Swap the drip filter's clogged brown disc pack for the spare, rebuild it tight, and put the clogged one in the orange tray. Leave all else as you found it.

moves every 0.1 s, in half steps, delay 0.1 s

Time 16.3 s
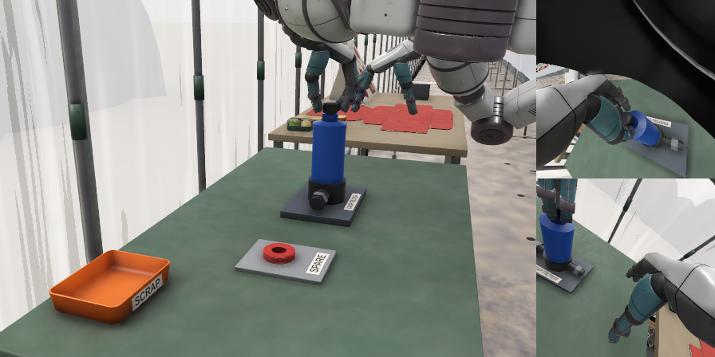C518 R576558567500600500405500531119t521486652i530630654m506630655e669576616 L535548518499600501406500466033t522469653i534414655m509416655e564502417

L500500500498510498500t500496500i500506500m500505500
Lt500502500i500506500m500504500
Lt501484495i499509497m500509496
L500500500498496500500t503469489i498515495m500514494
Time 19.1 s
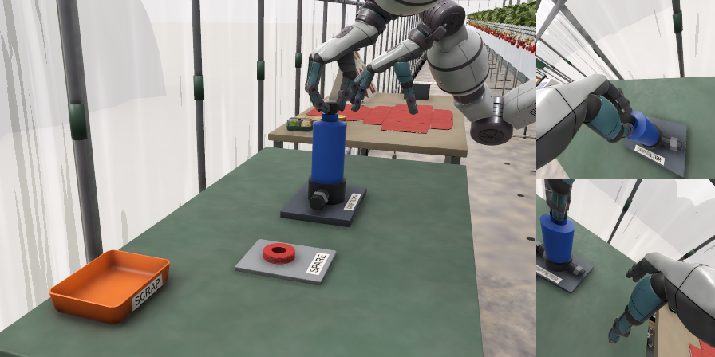C518 R576557567500600500405500531119t521486652i530630654m506630655e668577616 L535548518500600501589499546021t521464653i534422654m509423654e569474415

L498500500496396501500e523432620
L498500500496394499500t505474492e527442611
L498500498498398498500t504480495i498508498m499508497e521466596
L498498498498418498500t501493499i499503499m500503499e513488567
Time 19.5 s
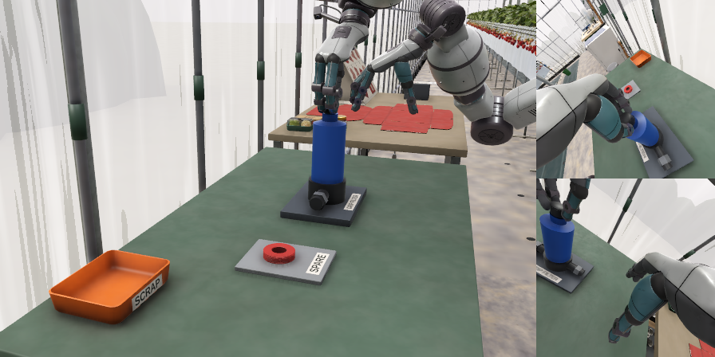C518 R576557567500600500405500531119t521486652i530630654m506630655e668577616 L535548518499600501533500594021t521464653i534423654m509422654e572464437

L498498498498444498500t500501500i501500500m501500500
L500500498498484498500i500499500m501500500
L500500500500522498500t501500500m500499500
L500500500500562498500t502499500i500498500e505480474
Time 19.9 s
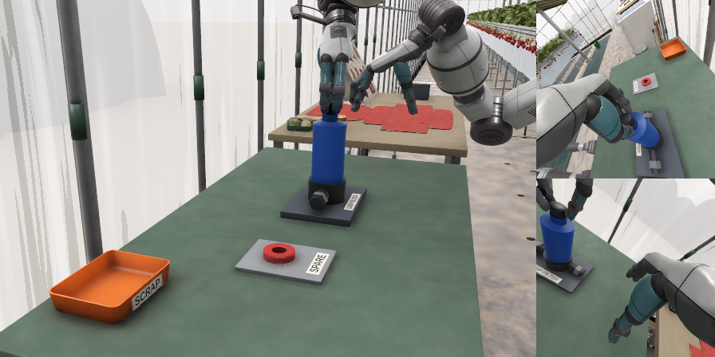C518 R576558567500600500405500531119t521486652i530630654m506630655e668577616 L535548518499600500505501600025t519467654i534422654m509422655e574463446

L500500500500590498500t501501500i500497500m500497500
L502500500500602498500t501505499i500493500m500492499e508470433
L502502498500604498500t500506499i500492500m500490499
L502500498502604498500t500504499m500494500e493512395
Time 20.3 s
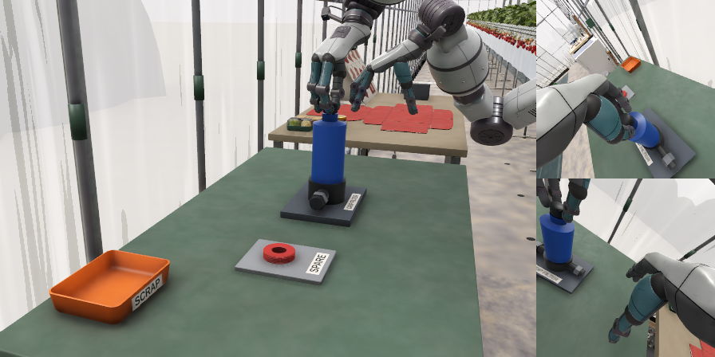C518 R576558567500600500405500531119t521486652i530630654m506630655e668577616 L534548518500600499563501577034t521470653i534417654m509416654e575458437

L502500500502604498500t500501500
L500502498502602498500
L502502498502604500500e504528382
L502500500503604497500t500499500e509532383
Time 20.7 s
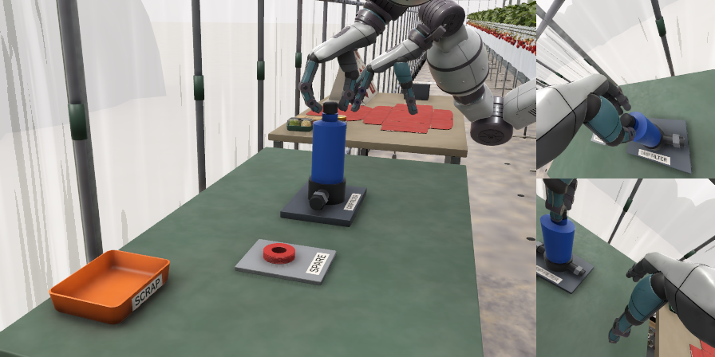C518 R576558567500600500405500531119t521486652i530630654m506630655e668577616 L534548518500600498599500513040t521473653i534412654m509412654e574461415

L502500500503602497500
L500500498503594497500e511536411
L500502498503584497500
L498500500503576497500
